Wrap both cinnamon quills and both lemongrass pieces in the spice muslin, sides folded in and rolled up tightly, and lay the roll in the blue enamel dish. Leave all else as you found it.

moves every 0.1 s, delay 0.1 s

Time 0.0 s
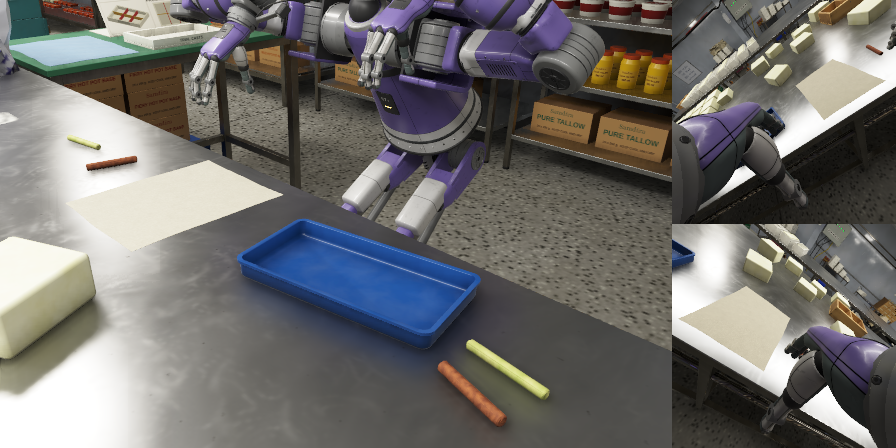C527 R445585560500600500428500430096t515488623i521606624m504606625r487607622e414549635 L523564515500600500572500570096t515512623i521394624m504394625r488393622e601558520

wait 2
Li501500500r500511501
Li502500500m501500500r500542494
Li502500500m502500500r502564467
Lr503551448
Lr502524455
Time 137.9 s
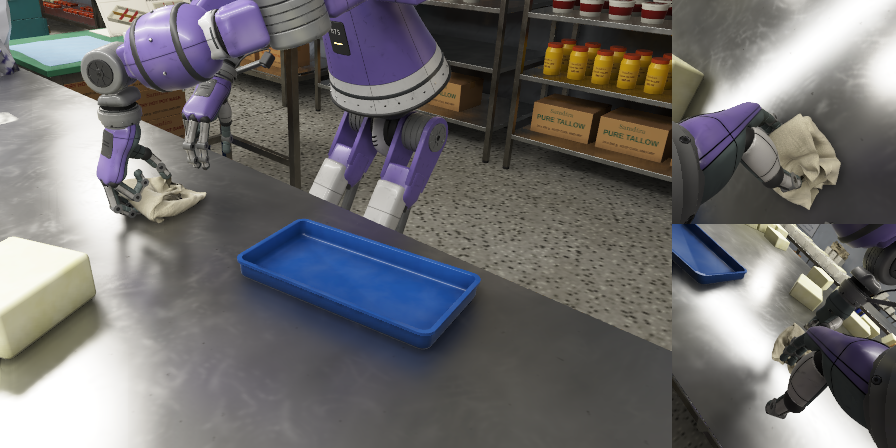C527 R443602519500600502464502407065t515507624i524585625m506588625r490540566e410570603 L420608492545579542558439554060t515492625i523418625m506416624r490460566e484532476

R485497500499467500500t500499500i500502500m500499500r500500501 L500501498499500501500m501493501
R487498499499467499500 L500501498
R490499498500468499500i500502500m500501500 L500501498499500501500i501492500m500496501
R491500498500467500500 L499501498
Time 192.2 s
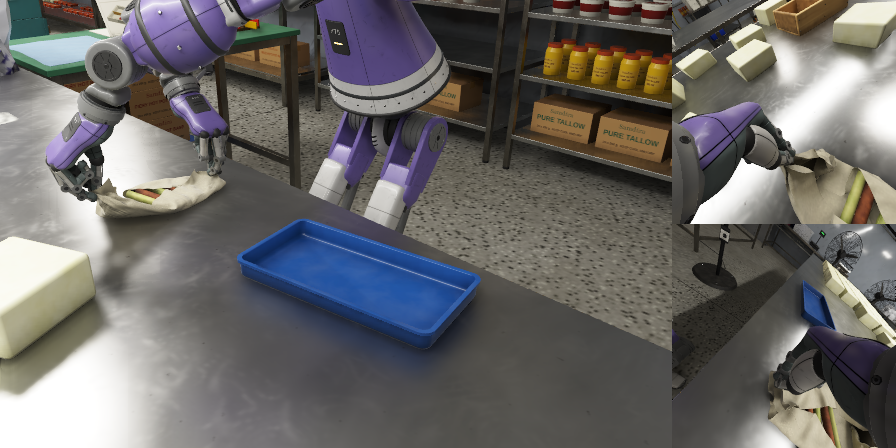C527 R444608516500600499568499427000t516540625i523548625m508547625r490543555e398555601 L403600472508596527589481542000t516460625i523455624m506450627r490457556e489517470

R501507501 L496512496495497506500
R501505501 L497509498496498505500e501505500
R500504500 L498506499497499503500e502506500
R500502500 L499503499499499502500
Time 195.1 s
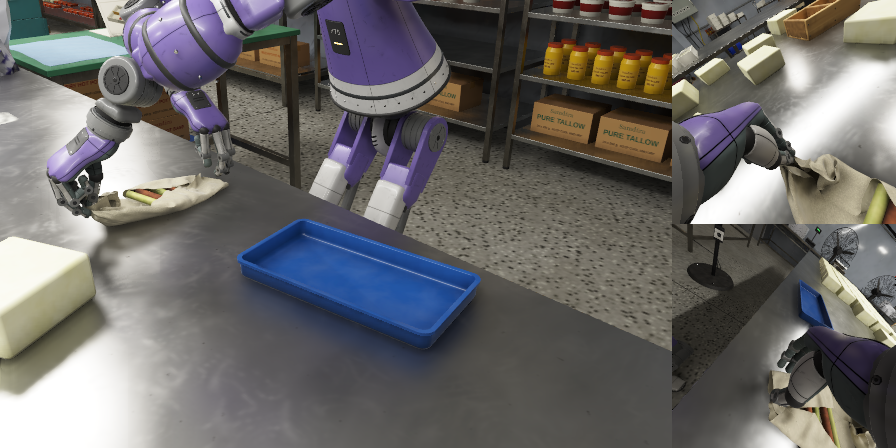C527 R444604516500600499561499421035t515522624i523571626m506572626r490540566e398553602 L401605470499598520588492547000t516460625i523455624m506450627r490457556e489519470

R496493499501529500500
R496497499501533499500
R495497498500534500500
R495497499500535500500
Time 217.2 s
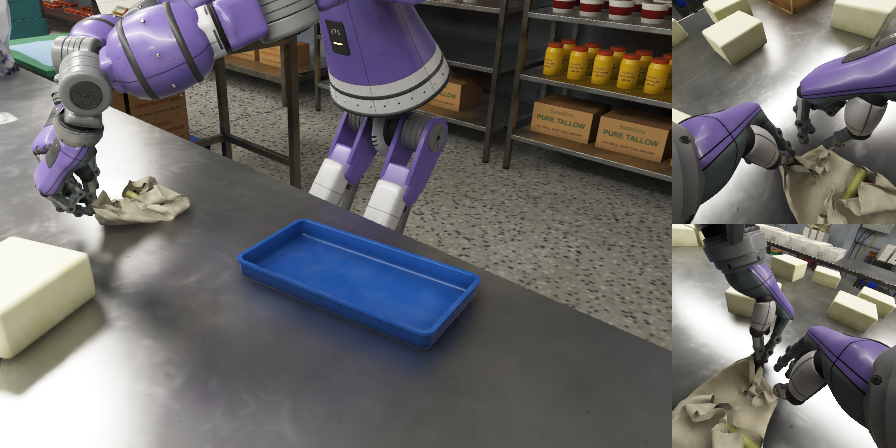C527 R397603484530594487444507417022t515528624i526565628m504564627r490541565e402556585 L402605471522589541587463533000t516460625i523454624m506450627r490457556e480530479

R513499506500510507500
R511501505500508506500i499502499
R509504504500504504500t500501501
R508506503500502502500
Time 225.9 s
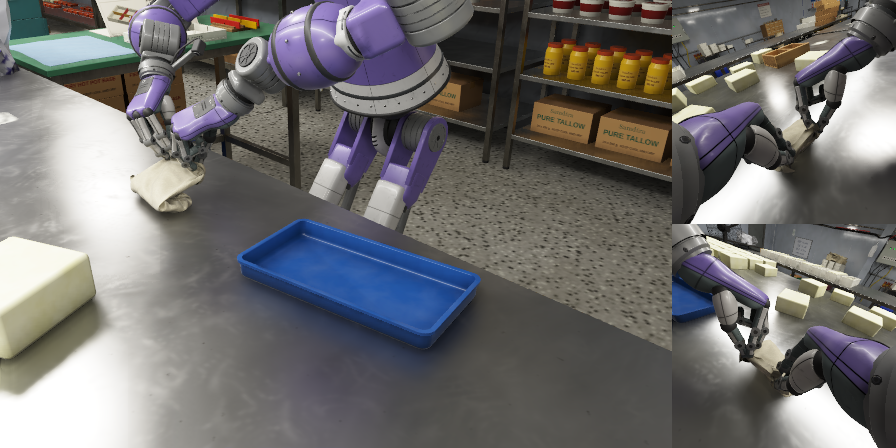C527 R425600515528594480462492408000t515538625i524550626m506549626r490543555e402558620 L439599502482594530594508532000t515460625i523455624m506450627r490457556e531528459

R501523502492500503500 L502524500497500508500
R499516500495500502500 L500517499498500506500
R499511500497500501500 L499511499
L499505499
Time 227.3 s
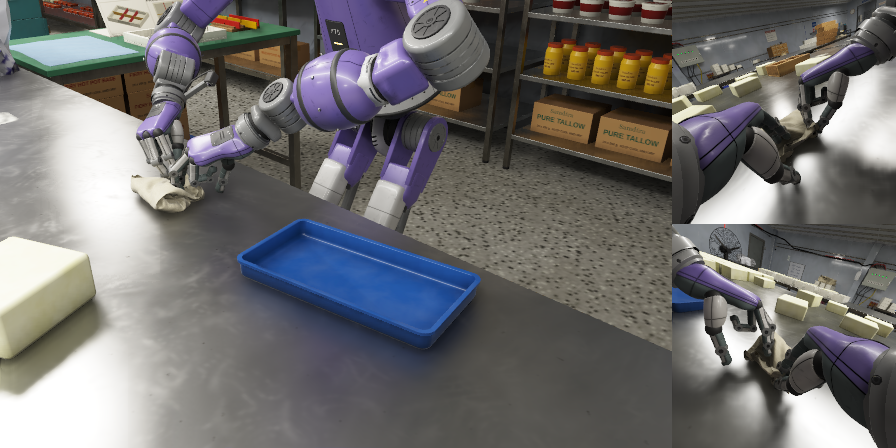C527 R425610515524592469462479410000t515538625i524550626m506549626r490543555e408564626 L441610502470592526592521532062t515491626i525415628m506414627r490460564e538542463

L503485501499497498500t500503499e498488495
L501477501499495496500i500498499
L498473500499494494500
L494476499499493493500
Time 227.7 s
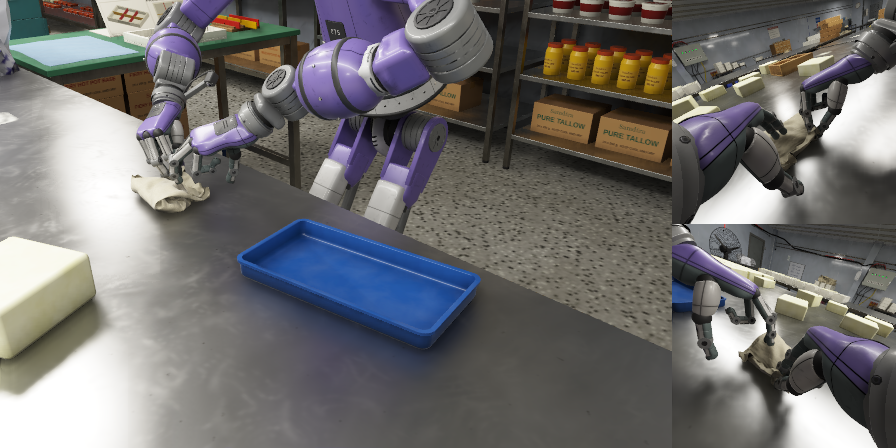C527 R425610515524592469462479410000t515538625i524550626m506549626r490543555e408564626 L442604503472593523592519535077t515499624i524408625m506407625r490460566e538538461

L490482497498492494500
L488488497497492494500
L486491496497492494500
L484494495497492494500
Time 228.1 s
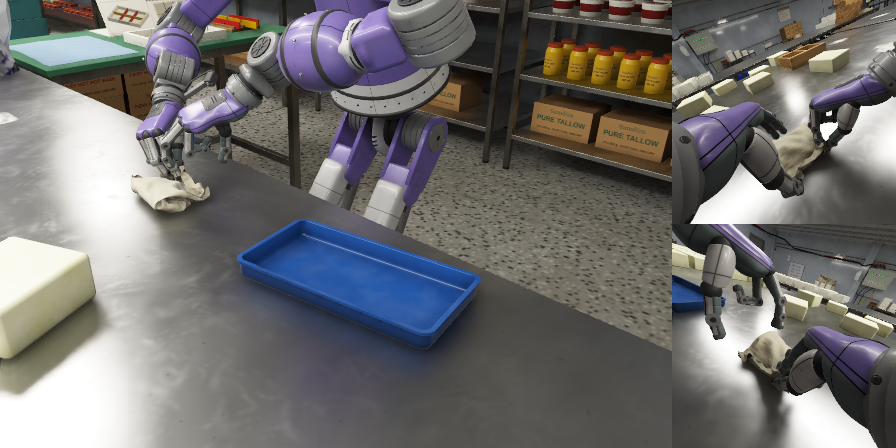C527 R425610515524592469462479410000t515538625i524550626m506549626r490543555e408564626 L439597502478596518589512545077t515499624i524407625m506407625r490460566e530533460

L484496494497493495500e472493501
L486499495497494495500e475494502
L486500495498493495500
L487501495498493495500
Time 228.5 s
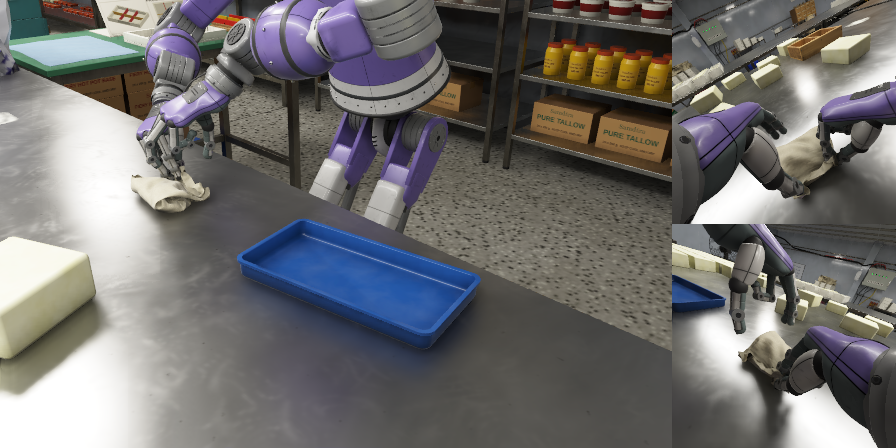C527 R425610515524592469462479410000t515538625i524550626m506549626r490543555e408564626 L433595499485598512584506554077t515499624i524407625m506407625r490460566e517531461

L487503495498494495500
L487503495498495496500
L488502495498495496500
L491501497499496497500
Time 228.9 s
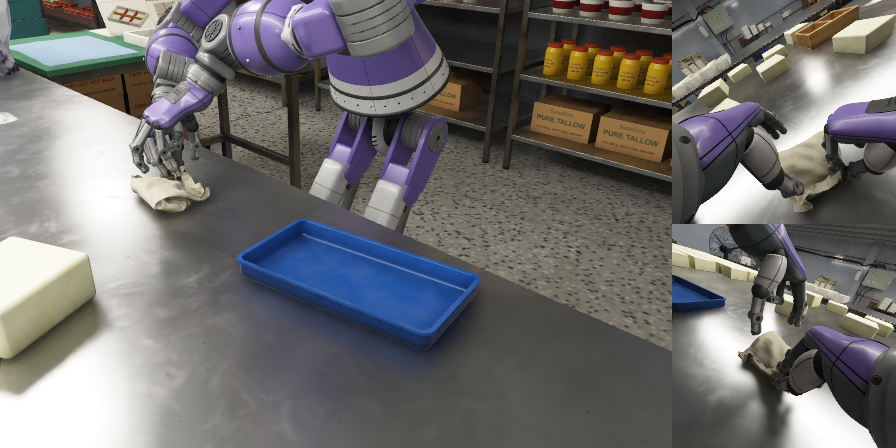C527 R425610515524592469462479410000t515538625i524550626m506549626r490543555e408564626 L428596497490599509580503560077t515499624i524407625m506407625r490460566e511531462

L494501498499497498500
L497501499
hold
hold
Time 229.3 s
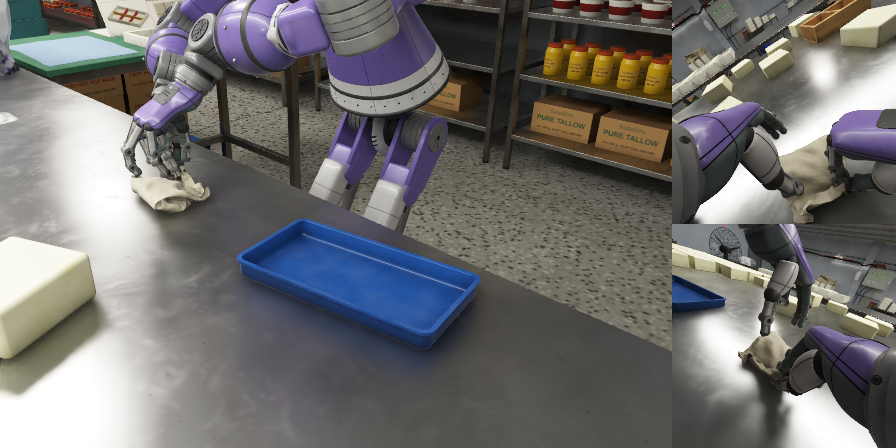C527 R425610515524592469462479410000t515538625i524550626m506549626r490543555e408564626 L425596496493599507577501564077t515499624i524407625m506407625r490460566e507531463

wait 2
L499507500
L499515501499501499500
L498523502499502498500e492509505
L497526501499502498500e492510506
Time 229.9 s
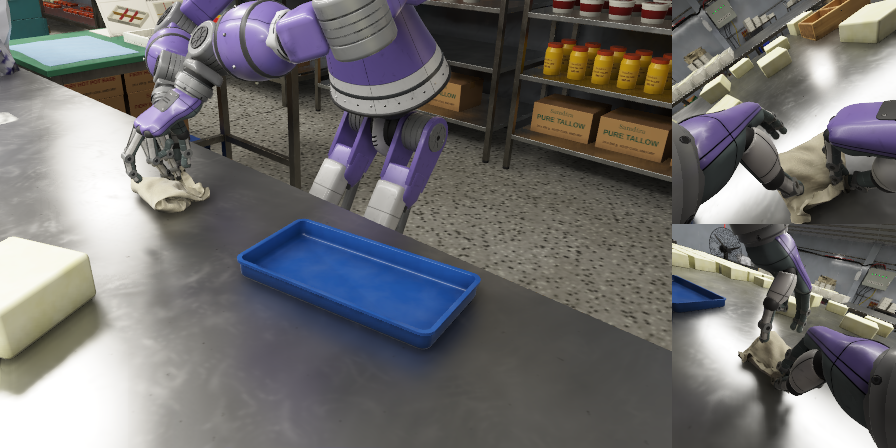C527 R425610515524592469462479410000t515538625i524550626m506549626r490543555e408564626 L425600496494600506578501563077t515499624i524407625m506407625r490460566e506533464

L498526501e494512506
L500523500
L500516500
L500510500
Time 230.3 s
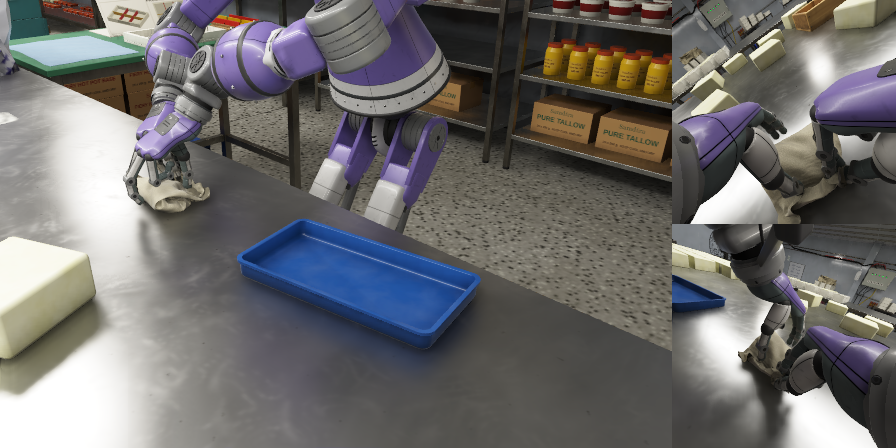C527 R425610515524592469462479410000t515538625i524550626m506549626r490543555e408564626 L425611497495600506579500562077t515499624i524407625m506407625r490460566e504538466

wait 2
L500500500
hold
Lt500496500i500503500m500503500
Lt500490500i500509500m500508500
Lt500486500i500512500m500512500
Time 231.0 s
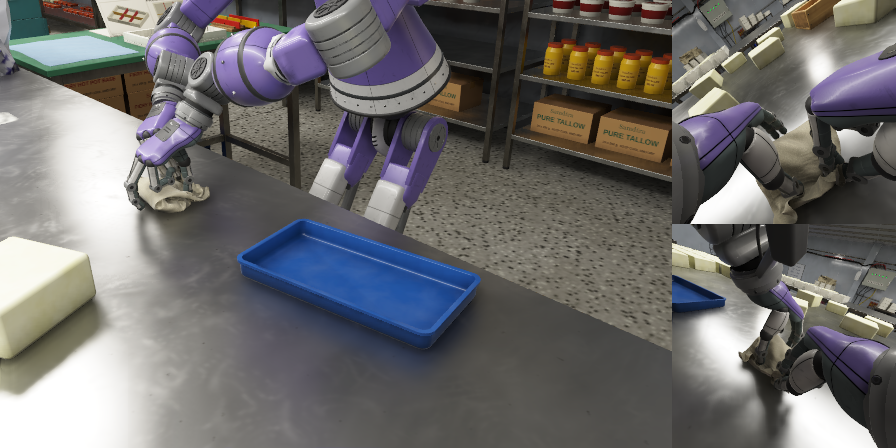C527 R425610515524592469462479410000t515538625i524550626m506549626r490543555e408564626 L424612497495600506579500562076t515499624i524408625m506408625r490460566e504539467

Lt500487500i500512500m500512500
Lt500488500i500512500m500512500
Lt500490500i500512500m500512500
Lt500491500i500512500m500512500
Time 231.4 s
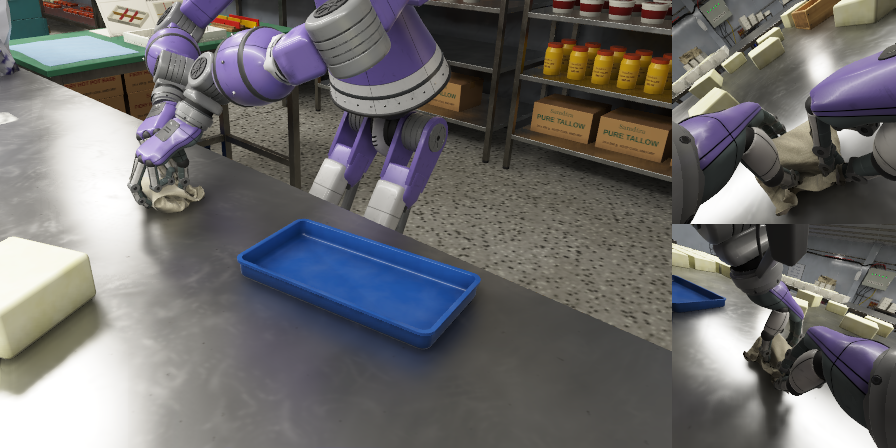C527 R425610515524592469462479410000t515538625i524550626m506549626r490543555e408564626 L424612497495600506579500562047t515484624i524422625m506422626r490460566e504539467

Lt499502500i500513500m500513500
Li499514500m500502499
L501502500500500499500t500493499i499503499m500504498
Lt501485499i499502498m500503498r500500498
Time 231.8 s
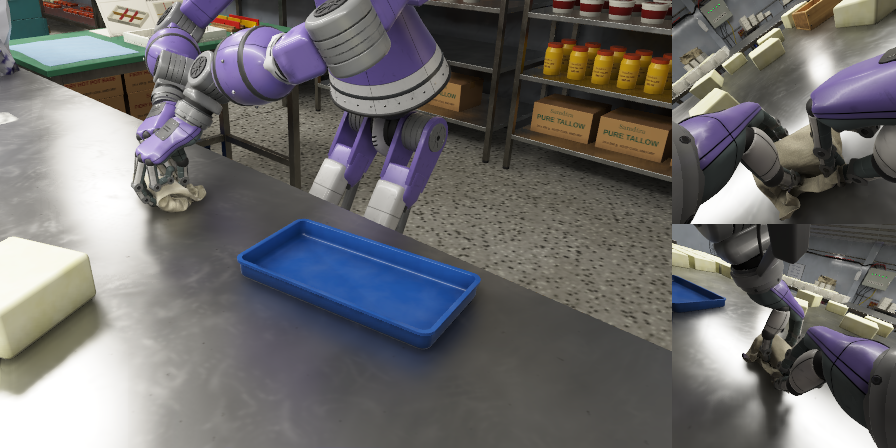C527 R425610515524592469462479410000t515538625i524550626m506549626r490543555e408564626 L424612497495600506579500562042t515489625i524434627m506431626r490460566e504538467

Li499502498r500500497
Lt501485499m500505499
Lt501485498i499505499m500506498r500500497
Lt501485498i499506499r500500497
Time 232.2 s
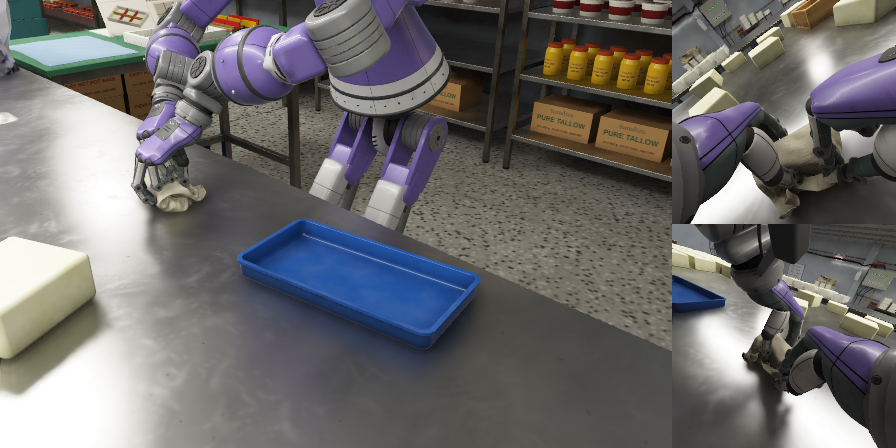C527 R425610515524592469462479410000t515538625i524550626m506549626r490543555e408564626 L425612497496600506579500562040t515486625i524431626m506430626r490460563e504538467

Lt500489499i499504499m500505499
Lr500499498
hold
Lr500499499
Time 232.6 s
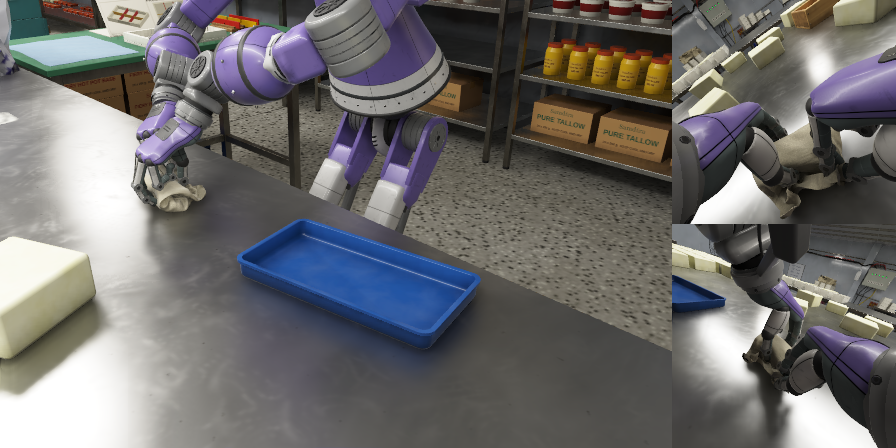C527 R425610515524592469462479410000t515538625i524550626m506549626r490543555e408564626 L425612497496600506579500562039t515485625i523431626m506430626r490459560e504538467

hold
hold
hold
hold
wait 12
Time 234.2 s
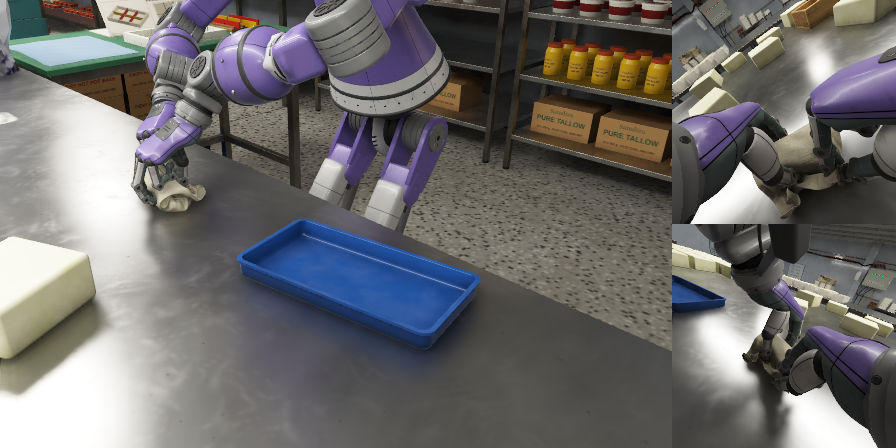C527 R425610515524592469462479410000t515538625i524550626m506549626r490543555e408564626 L424612497496600506579500562039t515485625i523431626m507430626r490459559e504538467

hold
hold
hold
hold
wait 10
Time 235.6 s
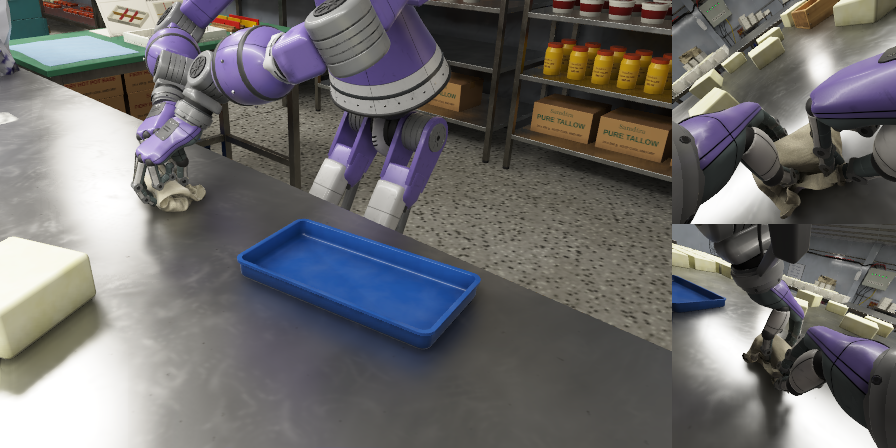C527 R425610515524592469462479410000t515538625i524550626m506549626r490543555e408564626 L424612497496600506579500562039t515485625i523431626m507430626r490459559e504538467

hold
hold
hold
hold
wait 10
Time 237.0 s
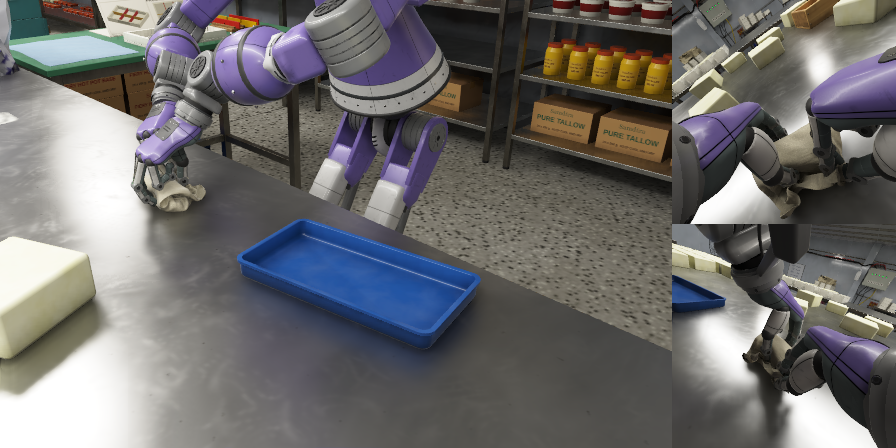C527 R425610515524592469462479410000t515538625i524550626m506549626r490543555e408564626 L424612497496600506579500562039t515485625i523431626m507430626r490459559e504538467

hold
hold
hold
hold
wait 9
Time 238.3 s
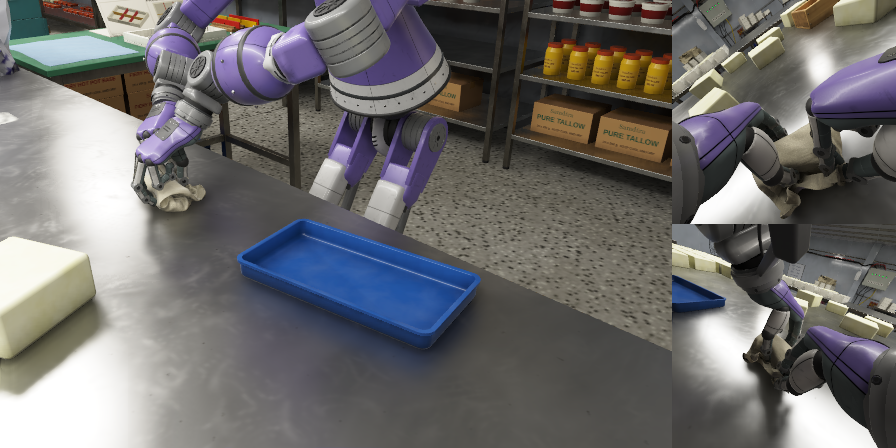C527 R425610515524592469462479410000t515538625i524550626m506549626r490543555e408564626 L424612497496600506579500562039t515485625i523431626m507430626r490459559e504538467

hold
hold
hold
hold
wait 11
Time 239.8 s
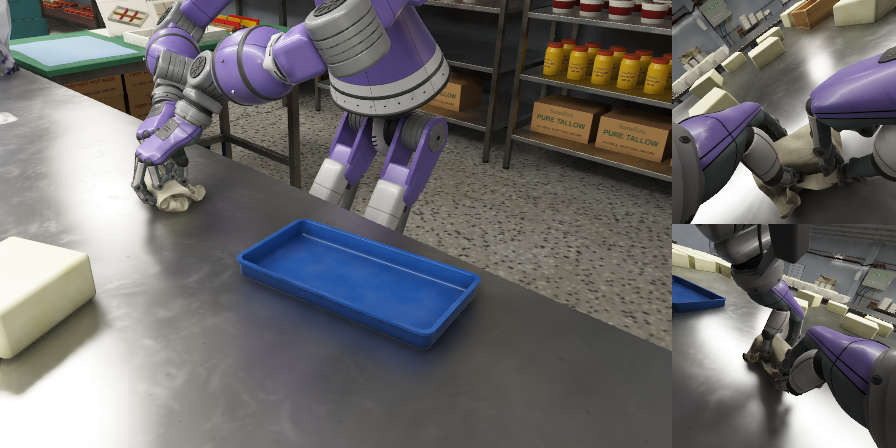C527 R425610515524592469462479410000t515538625i524550626m506549626r490543555e408564626 L424612497496600506579500562039t515485625i523431626m507430626r490459559e504538467

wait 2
Rm499489494
R501500501t501515494i498495498m500496496r500499502 L500502500
R501500502t500500498i500507500m501508499r500499505 L500503500
R501500503t500491499i499509499m501515500r500498509
R501500503t499488500i500514500m500516499r500498508
R501499503i500512500m500511500r500499505 L500504500
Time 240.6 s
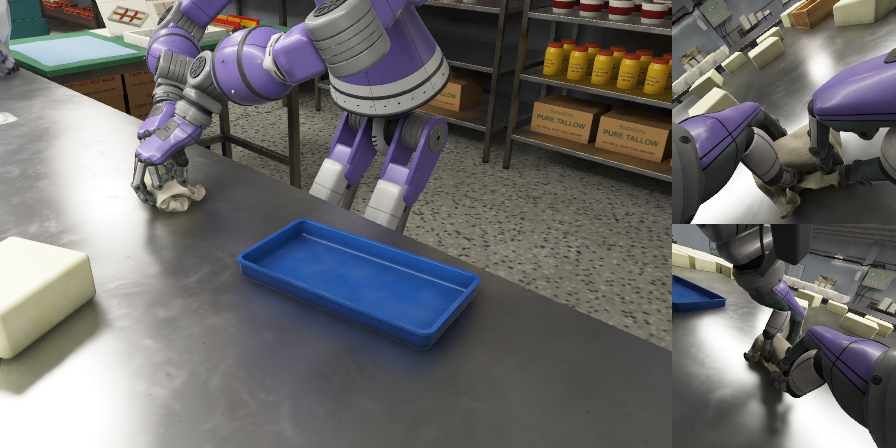C527 R426610516524592469462479410008t515535624i524557625m507559626r490541562e409564627 L424612497496600506579500562039t515485625i523431625m507430626r490459559e504538467

R500496504i500507501r500500502
R499492506i500502500m500501500r500500501 L501505500
R496485508 Lt501488498i500505499
R492479510499498501500 Lt501487498i500506499m500506498r500499499
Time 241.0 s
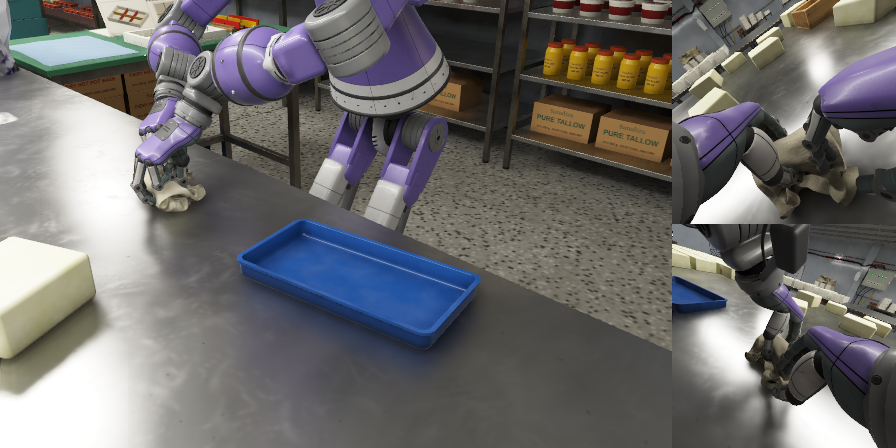C527 R426608518524592469462479410023t515528624i524566626m507566625r490540566e408561629 L424612497495600506579500562039t515485625i523431625m507430626r490459559e504539467

R483476512498492504500 Lt501485498r500499498
R475479513496487507500 Li499507499m499507498
R470484510495484509500 Lr500499498
R468490508495483509500
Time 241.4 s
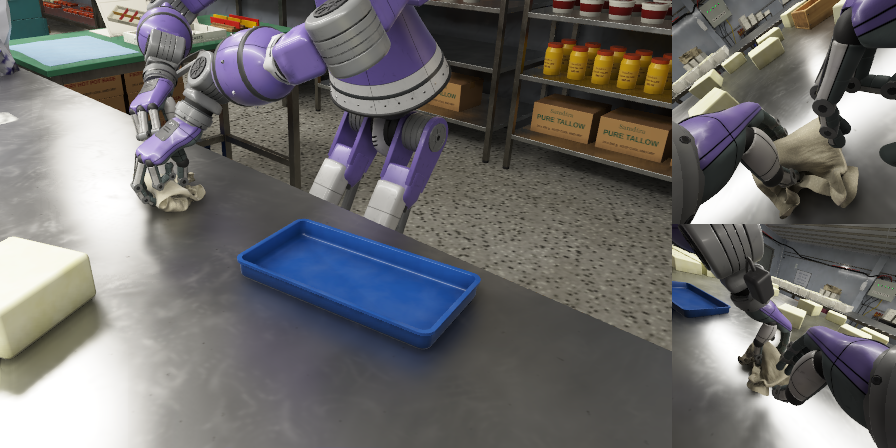C527 R418599523521592468475473407024t515527624i524566625m507566625r490540566e401548635 L424612497495600506579500562039t515485624i524432626m506430626r490458558e504539467

R469494505495483509500
R475497502495487507500e485468494 Lr500500499
R479500500496491505500
R480501499496493505500
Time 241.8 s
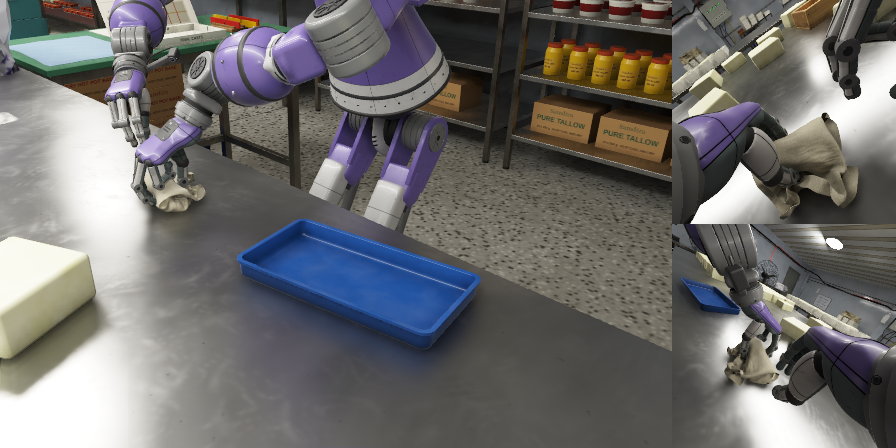C527 R408597525518592466497466406024t515527624i524566625m507566625r490540566e396537634 L424612497495600506579500562039t515485624i524432626m506430626r490457556e504539467

R481501498497492505500
R483501498496491504500
R483501497496491504500
R484501498496493504500
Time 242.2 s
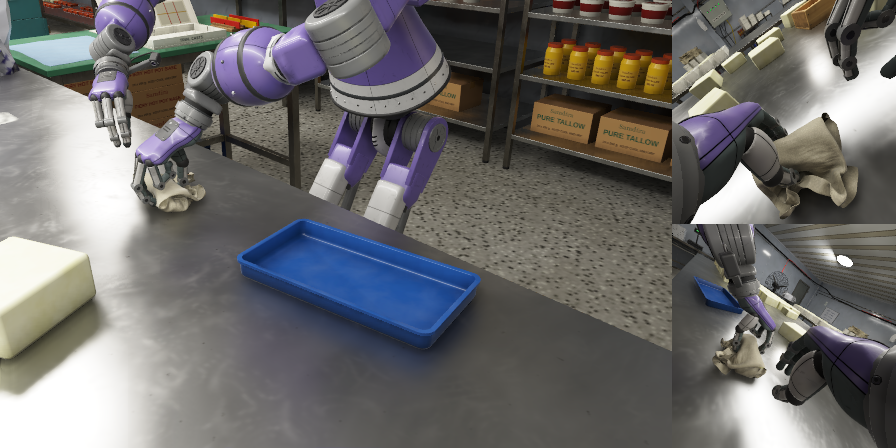C527 R400597524516592463509461408024t515527624i524566625m507566625r490540566e395537633 L424612497495600506579500562039t515485624i524432626m506430626r490457556e504539467

R490500498
R496500499499498501500
hold
R500501500
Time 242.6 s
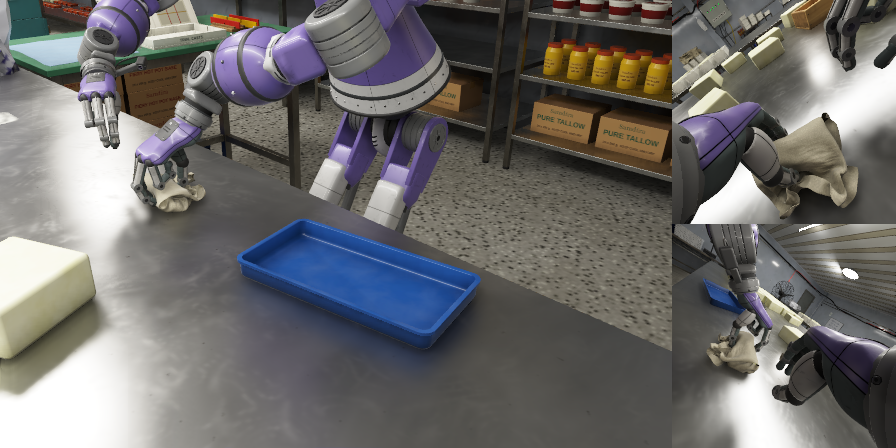C527 R396597524515591460517458411024t515527624i524566625m507566625r490540566e396541632 L424612497495600506579500562039t515485624i524432626m506430626r490457556e504539467

hold
hold
hold
hold
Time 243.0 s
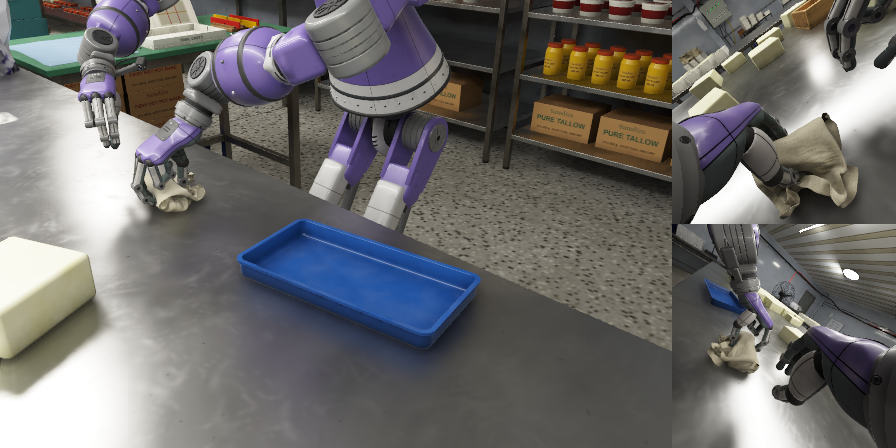C527 R396597524515591460517458411024t515527624i524566625m507566625r490540566e396541632 L424612497495600506579500562039t515485624i524432626m506430626r490457556e504539467

hold
hold
hold
hold
hold
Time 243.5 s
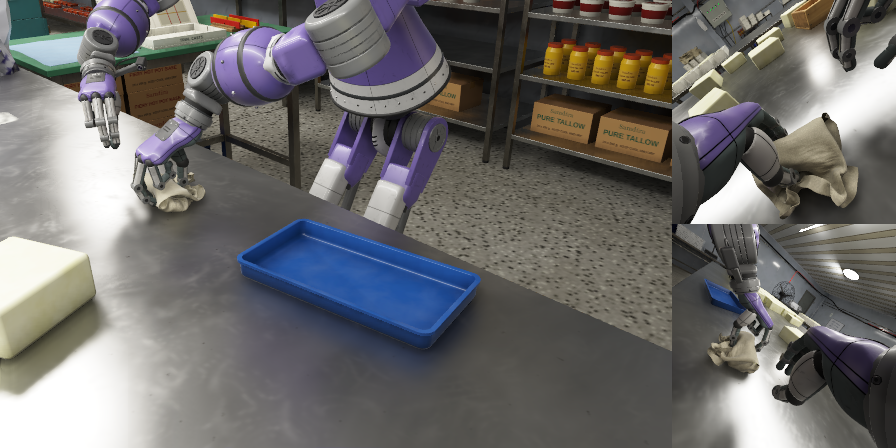C527 R396597524515591460517458411024t515527624i524566625m507566625r490540566e396541632 L424612497495600506579500562039t515485624i524432626m506430626r490457556e504539467

hold
hold
hold
hold
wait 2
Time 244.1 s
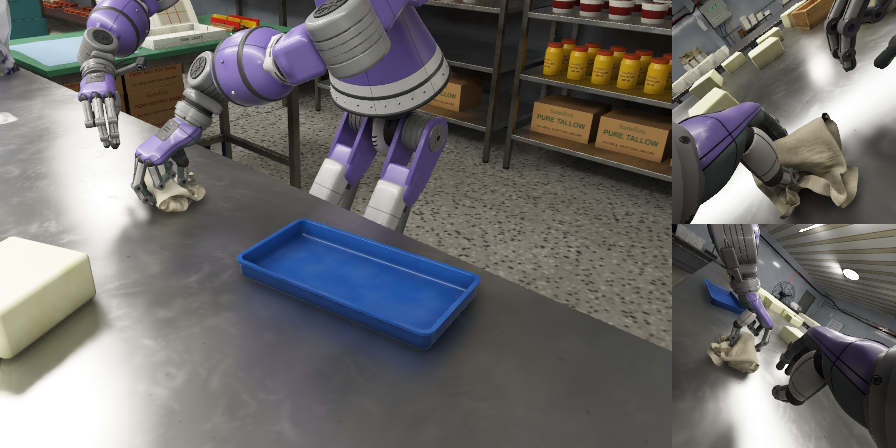C527 R396597524515591460517458411024t515527624i524566625m507566625r490540566e396541632 L424612497495600506579500562039t515485624i524432626m506430626r490457556e504539467

hold
hold
hold
L501503500
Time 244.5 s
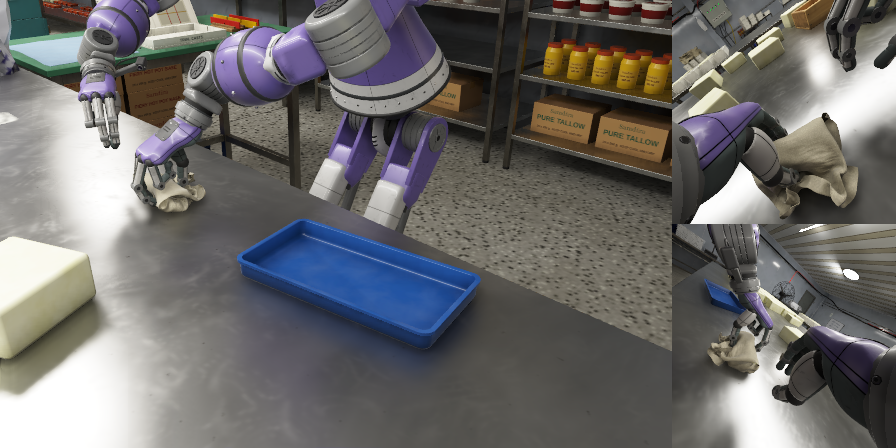C527 R396597524515591460517458411024t515527624i524566625m507566625r490540566e396541632 L424612497495600506579500562039t515485624i524432626m506430626r490457556e504539467

L501500500
L501496500
L500491500499500501500t501489499i500505499m500505499r500500501
L500485500497499502500m500505499r500501502e499492498
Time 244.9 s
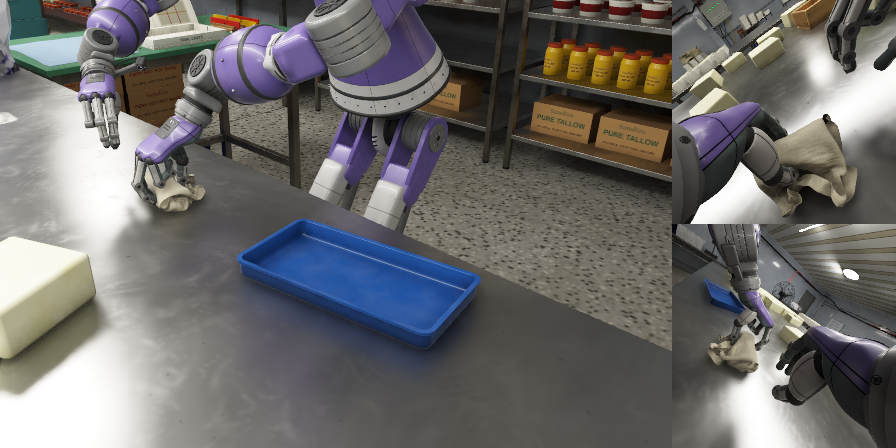C527 R396597524515591461517458411024t515527624i524566625m507566625r490540566e396541632 L425611497496600506579500562034t515482625i523433626m506432625r490457556e504538466

L501480501495499504500t500492499i500504499m500505499e499491498
R500500500 L500475502492498506500t500494499i500504499m500504499e499492498
L501476502491498507500t500494499i500504499m500504499e499495499
L500480501493498506500t500493499i499504500m500504499r500500499
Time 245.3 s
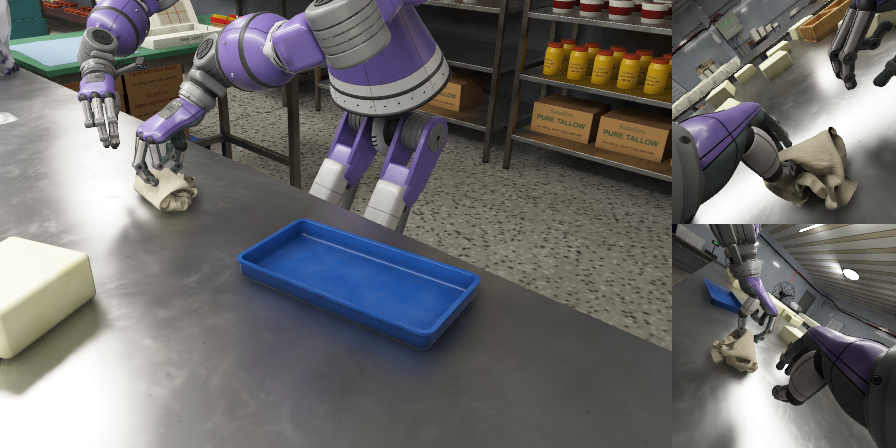C527 R396597524515591460517458411024t515527624i524566625m507566625r490540566e397541632 L425602497489599497577510563018t516471623i523439624m506437624r490458558e504535466

L501487501495499504500t500494499i499504500m500504500r500499499
L500493500t500495499m500504500
Lt499502502i501500501m500501502r500502509
Lt499502502
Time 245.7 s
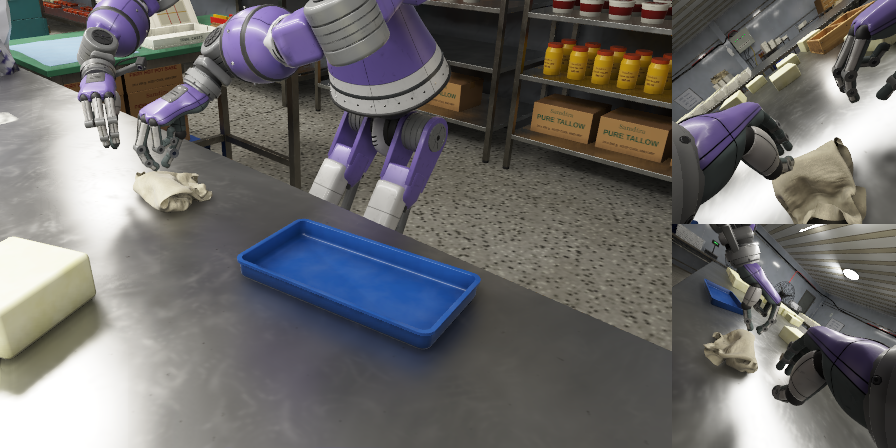C527 R396597524515591461517458411024t515527624i524566625m507566625r490540566e397541632 L425597497484598491575518563007t516465622i523443624m506442624r490457557e504534466

Lt499501502
L500500500t500499500i500501500m500501500
Li500500501m501500500
Lt500498500i500499500
Li500499500
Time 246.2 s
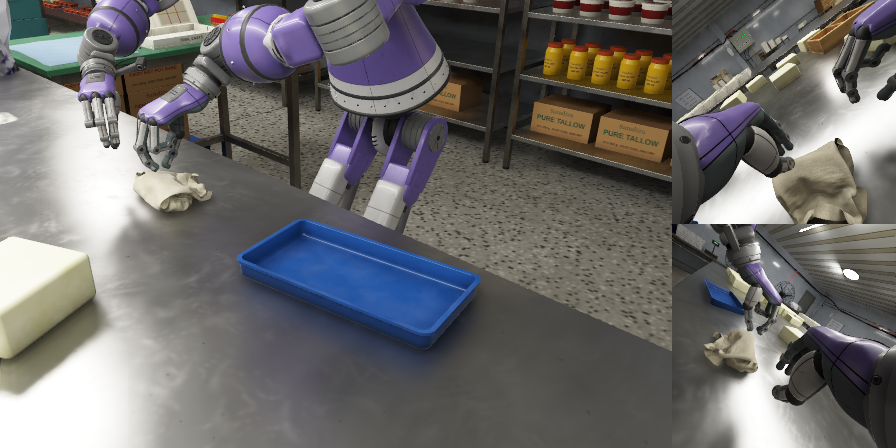C527 R396597524515591461517458411024t515527624i524566625m507566625r490540566e397541632 L424597497484598491575518563009t515466624i524442626m506442625r490460566e504534466

L500501500
hold
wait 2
Lt500504500i500497500m499496500
L500500501t500510500i500491500m499490500
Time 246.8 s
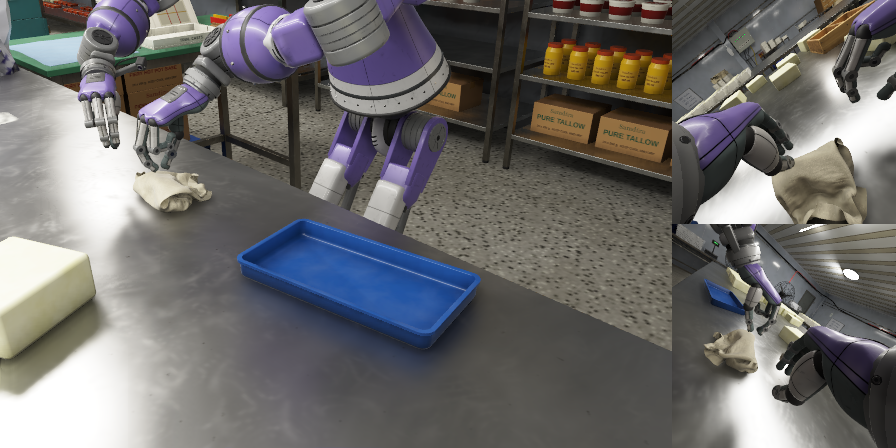C527 R396597524515591461517458411024t515527624i524566625m507566625r490540566e397541632 L425597497484598491575518563008t515465624i524441626m507441626r490460566e504534466

L500501501501500499500t500515500i500486500m500486500
L500502502501501498500t500517500i500483500m500483500
L500502501501501498500t500518500i500482500m500483500
L500501501501501498500t500518500i500482500m500482500
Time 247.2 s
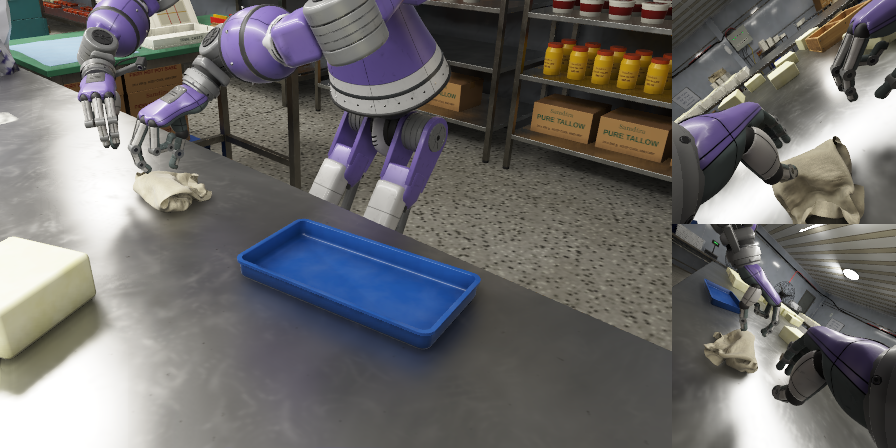C527 R396597524515591461517458411024t515527624i524566625m507566625r490540566e397541632 L425598497486599492576516563042t515481624i524425626m506425626r490460566e503534466

L500501501501501498500t500514500i500487500m500487500
L500502502501501497500t500508500
L499502502501501497500
L499502501502501498500
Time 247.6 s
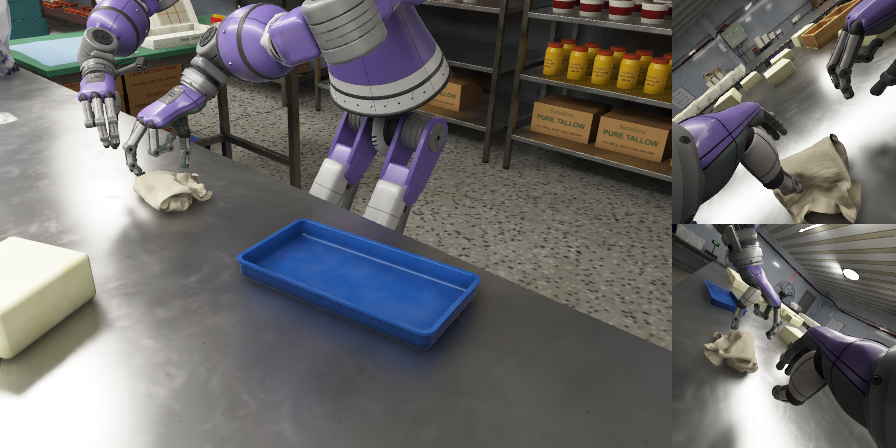C527 R396597524515591461517458411024t515527624i524566625m507566625r490540566e397541632 L425598498489599494578512562073t515497625i524409626m506409626r490460566e503534466

L500501501502501498500
L500502501501501498500
L500502502501501498500
L500502502501501498500
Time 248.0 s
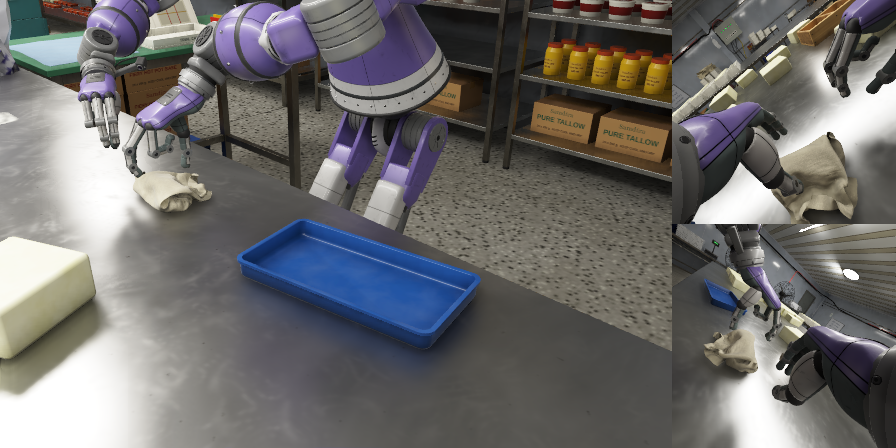C527 R396597524515591461517458411024t515527624i524566625m507566625r490540566e397541632 L425599499492600496579509561074t515498625i524409626m506409626r490460566e502533466

L500501501501501497500
L500501501501501497500
L500502501501501498500
L500502502502501498500
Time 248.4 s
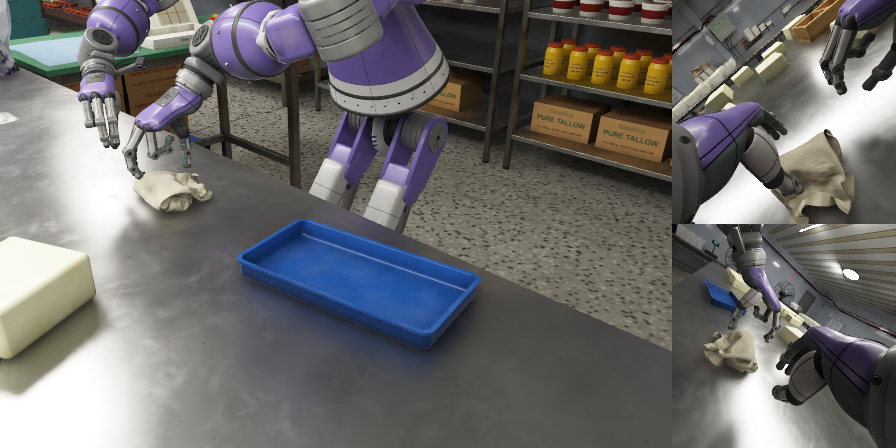C527 R396597524515591461517458411024t515527624i524566625m507566625r490540566e397541632 L425600499496600497580505560074t515498625i524409626m506409626r490460566e502533466

L499502502502501498500
L499502502501501498500
L500506501501500498500
L500510501501500498500
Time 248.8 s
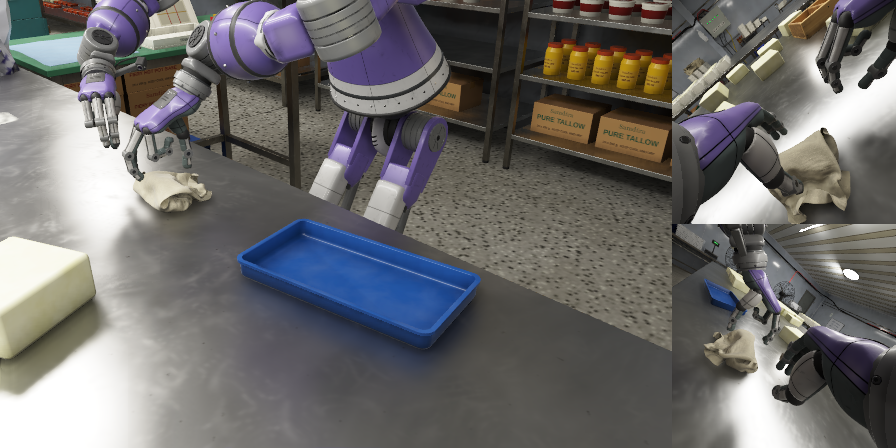C527 R396597524515591461517458411024t515527624i524566625m507566625r490540566e397541632 L425601500499600500581501559074t515498625i524409626m506409626r490460566e501533466

L500517501e497506503
L500522500e497508504
L500523500
L501520500
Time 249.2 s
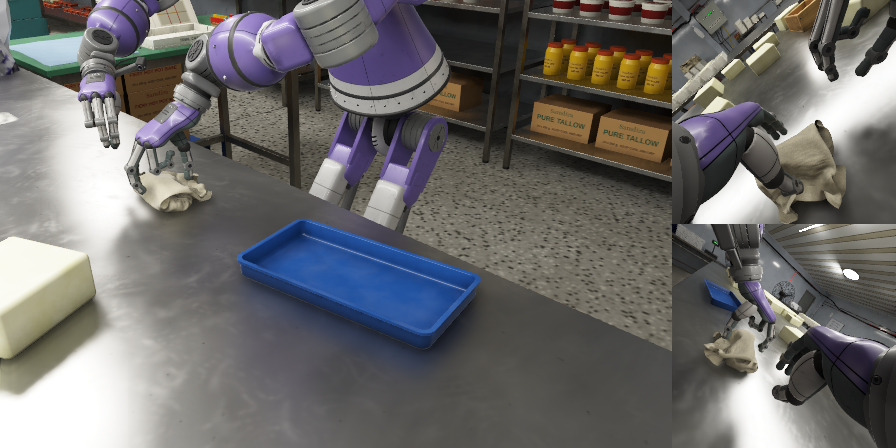C527 R396597524515591461517458411024t515527624i524566625m507566625r490540566e397541632 L425608500500600500581500559074t515498625i524409626m506409626r490460566e500535467

L500513500
L500508500
L500504500
hold
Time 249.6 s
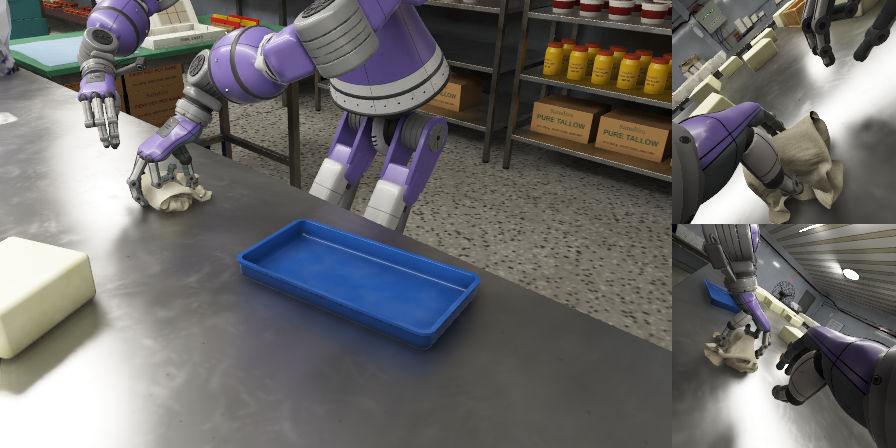C527 R396597524515591461517458411024t515527624i524566625m507566625r490540566e397541632 L425613500500600500581500559074t515498625i524409626m506409626r490460566e500539469

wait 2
Lt500495500i500504500m500506500
Lt500489500i500510500m500511500
Lt500489500i500511500m500512500
Lt500489500i500511500m500512500
